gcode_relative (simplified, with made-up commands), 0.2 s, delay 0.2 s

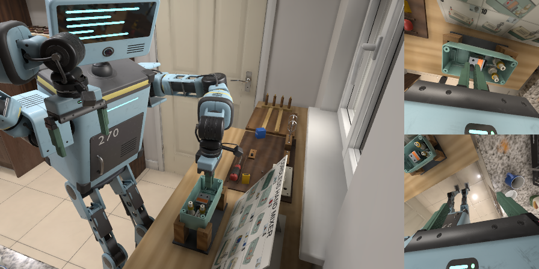R 328 -282 417, 0 0 -100, 0 -100 0, 110. L 512 9 172, -1 2 -100, 24 -97 -2, 10. Base. Camera 870 -595 760, -47 73 -50, 83 55 2

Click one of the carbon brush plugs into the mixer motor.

T2 G91 G1 X0.0 Y0.1 Z0.0 A-0.3 B0.1 C0.0 S0.0
